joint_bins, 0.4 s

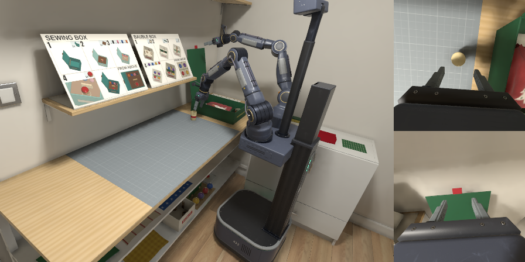R joints -8 29 12 60 -42 29 18, 730 -165 517, 93 13 -34, 13 -99 0, 59. L joints -32 51 -24 84 -10 42 30, 574 78 109, 22 4 -98, 14 -99 -1, 71. Torso joints 556. Base. Camera -371 1301 684, 54 -71 -45, -76 -64 9

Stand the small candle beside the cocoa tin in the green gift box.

128 128 128 128 128 128 128 137 130 129 128 126 128 128 127 165 128 128 128 128
